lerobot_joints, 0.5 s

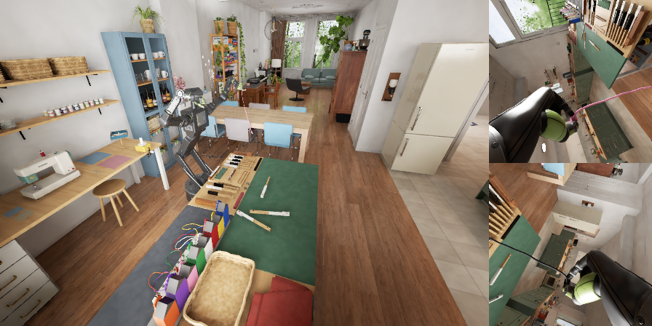R joints 151 73 -94 95 105 -72 -63, 444 -387 625, 85 -31 -44, 34 94 0, 1, tips 15 36 124, 16 60 125, 7 45 62, -10 43 56, -22 42 51. L joints 149 74 -92 95 105 -73 -64, 443 388 624, 85 30 -43, -33 94 0, 1, tips 15 -36 124, 16 -59 125, 6 -45 62, -10 -43 56, -22 -42 50. Torso joints 437. Base. Camera 1490 -1801 1077, -37 78 -51, 90 43 -2
{"right_j1.pos": 151.0, "right_j2.pos": 73.0, "right_j3.pos": -94.3, "right_j4.pos": 95.2, "right_j5.pos": 104.7, "right_j6.pos": -72.2, "right_j7.pos": -62.8, "right_grip.pos": 1, "right_thumb_x.pos": 15.1, "right_thumb_y.pos": 36.4, "right_thumb_z.pos": 123.7, "right_index_x.pos": 16.4, "right_index_y.pos": 59.5, "right_index_z.pos": 125.1, "right_middle_x.pos": 6.6, "right_middle_y.pos": 45.0, "right_middle_z.pos": 62.2, "right_ring_x.pos": -10.1, "right_ring_y.pos": 43.1, "right_ring_z.pos": 55.5, "right_little_x.pos": -22.0, "right_little_y.pos": 42.1, "right_little_z.pos": 50.6, "left_j1.pos": 149.4, "left_j2.pos": 74.1, "left_j3.pos": -92.4, "left_j4.pos": 94.9, "left_j5.pos": 105.2, "left_j6.pos": -72.5, "left_j7.pos": -64.4, "left_grip.pos": 1, "left_thumb_x.pos": 15.3, "left_thumb_y.pos": -36.0, "left_thumb_z.pos": 123.5, "left_index_x.pos": 16.1, "left_index_y.pos": -59.1, "left_index_z.pos": 124.8, "left_middle_x.pos": 6.2, "left_middle_y.pos": -44.8, "left_middle_z.pos": 62.2, "left_ring_x.pos": -10.1, "left_ring_y.pos": -43.3, "left_ring_z.pos": 55.7, "left_little_x.pos": -22.2, "left_little_y.pos": -42.4, "left_little_z.pos": 50.4, "t1.pos": 436.8, "forward.pos": 0.0, "left.pos": 0.0, "turn_left.pos": 0.0}

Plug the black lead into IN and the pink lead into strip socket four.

{"right_j1.pos": 151.0, "right_j2.pos": 72.9, "right_j3.pos": -94.3, "right_j4.pos": 95.2, "right_j5.pos": 104.7, "right_j6.pos": -72.2, "right_j7.pos": -62.6, "right_grip.pos": 0, "right_thumb_x.pos": 16.1, "right_thumb_y.pos": 46.3, "right_thumb_z.pos": 120.7, "right_index_x.pos": 17.7, "right_index_y.pos": 49.2, "right_index_z.pos": 121.8, "right_middle_x.pos": 6.6, "right_middle_y.pos": 45.1, "right_middle_z.pos": 63.1, "right_ring_x.pos": -10.2, "right_ring_y.pos": 43.4, "right_ring_z.pos": 55.4, "right_little_x.pos": -21.6, "right_little_y.pos": 42.1, "right_little_z.pos": 50.5, "left_j1.pos": 149.3, "left_j2.pos": 74.1, "left_j3.pos": -92.4, "left_j4.pos": 94.7, "left_j5.pos": 105.2, "left_j6.pos": -72.6, "left_j7.pos": -64.6, "left_grip.pos": 0, "left_thumb_x.pos": 16.4, "left_thumb_y.pos": -46.1, "left_thumb_z.pos": 120.5, "left_index_x.pos": 17.4, "left_index_y.pos": -50.1, "left_index_z.pos": 121.8, "left_middle_x.pos": 6.1, "left_middle_y.pos": -44.9, "left_middle_z.pos": 62.2, "left_ring_x.pos": -10.2, "left_ring_y.pos": -43.5, "left_ring_z.pos": 55.6, "left_little_x.pos": -21.8, "left_little_y.pos": -42.4, "left_little_z.pos": 50.3, "t1.pos": 436.8, "forward.pos": 2.7, "left.pos": -52.4, "turn_left.pos": 6.8}
